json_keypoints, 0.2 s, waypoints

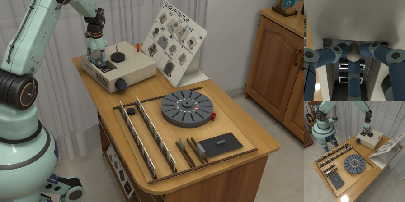R 364 390 69, 1 4 -100, 97 -23 0, 17, tips 0 -17 146, 14 8 146, -14 8 146. Base. Camera 9 -994 918, 33 72 -61, 91 -42 0
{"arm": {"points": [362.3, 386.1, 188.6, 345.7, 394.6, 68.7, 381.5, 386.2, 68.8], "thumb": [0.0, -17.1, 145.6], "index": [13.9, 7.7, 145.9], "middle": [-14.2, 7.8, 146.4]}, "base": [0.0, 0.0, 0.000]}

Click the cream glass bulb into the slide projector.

{"arm": {"points": [362.5, 386.3, 177.3, 352.8, 393.0, 57.3, 374.4, 387.9, 57.4], "thumb": [0.0, -9.6, 142.2], "index": [4.8, 2.3, 141.5], "middle": [-4.3, 1.8, 141.3]}, "base": [0.0, -0.2, 0.000]}
